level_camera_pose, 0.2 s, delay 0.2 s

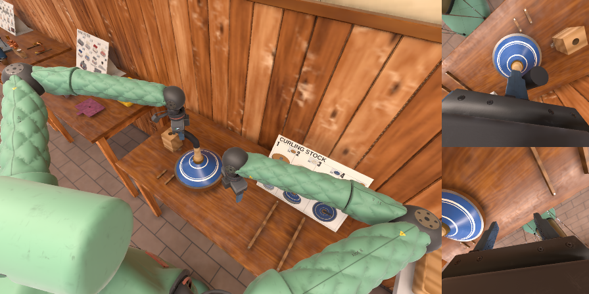R 43 781 427, 0 100 0, 49 0 -87, 75. L -177 696 650, 0 100 0, -10 0 100, 0. Base. Camera 1015, -1 76 65, 100 1 0
R511695357500600500549500413075 L456674412500600500490500600000 B500500500

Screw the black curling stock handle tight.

R511696357 L457674428500600500490500600000
